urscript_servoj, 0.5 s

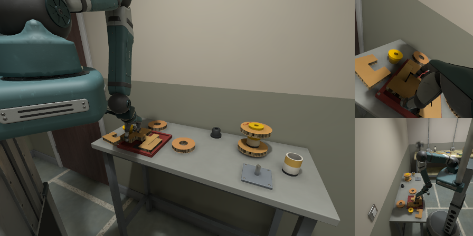R joints -51 65 134 -58 20, 272 303 60, -12 17 -98, 81 58 0, 43, tips 15 7 124, 15 88 125, 6 43 68. Torso joints 867. Base. Camera 113 -414 439, 45 81 -38, 87 -49 -1
servoj([-0.8921, 1.1393, 2.3337, -1.0060, 0.3438])
rq_move(140)
set_thumb([0.015, 0.007, 0.124])
set_index([0.015, 0.088, 0.125])
set_middle([0.006, 0.043, 0.068])
set_torso([0.867])
set_base([0.000, 0.000, 0.0000])

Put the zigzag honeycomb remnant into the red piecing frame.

servoj([-0.8946, 1.1535, 2.3283, -1.0150, 0.3448])
rq_move(179)
set_thumb([0.015, 0.012, 0.124])
set_index([0.016, 0.084, 0.126])
set_middle([0.006, 0.043, 0.069])
set_base([0.000, 0.000, -0.0001])
